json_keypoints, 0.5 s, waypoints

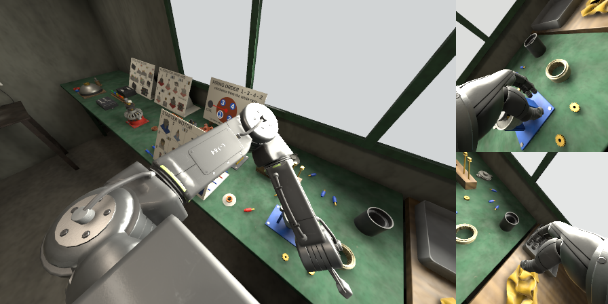R 452 -361 273, -1 0 -100, 99 17 -1, 31, tips 13 17 105, 20 61 105, 5 61 105, -9 34 55, -18 32 50. L 388 -76 117, 1 1 -100, -97 26 0, 29, tips 13 -18 104, 20 -60 105, 5 -60 105, -9 -34 55, -18 -33 50. Base. Camera 116 49 661, 55 45 -70, 64 -77 0
{"right": {"points": [452.4, -360.9, 393.0, 426.8, -365.0, 273.2, 476.8, -356.3, 272.9], "thumb": [12.6, 17.5, 104.7], "index": [20.0, 61.0, 105.0], "middle": [5.4, 60.7, 104.9], "ring": [-8.5, 34.2, 55.2], "little": [-17.5, 32.2, 49.8]}, "left": {"points": [387.0, -77.3, 237.3, 364.4, -69.4, 117.2, 411.7, -81.9, 117.4], "thumb": [13.0, -18.4, 104.4], "index": [19.7, -60.0, 105.0], "middle": [5.4, -59.8, 105.0], "ring": [-8.6, -33.5, 55.2], "little": [-17.7, -32.7, 49.9]}, "base": [0.0, 0.0, 0.000]}

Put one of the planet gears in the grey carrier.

{"right": {"points": [452.4, -360.7, 392.7, 426.8, -364.9, 272.9, 476.6, -356.2, 272.6], "thumb": [12.5, 17.7, 104.7], "index": [20.0, 61.7, 105.0], "ring": [-8.6, 34.2, 55.3], "little": [-18.0, 32.2, 49.0]}, "left": {"points": [358.9, -113.3, 171.6, 334.6, -104.6, 51.5, 384.4, -121.7, 51.7], "thumb": [12.5, -16.0, 104.8], "index": [20.2, -61.7, 105.5], "middle": [5.4, -61.8, 105.4], "ring": [-8.6, -33.6, 54.8], "little": [-17.8, -33.2, 50.0]}, "base": [-0.1, 0.2, 0.000]}
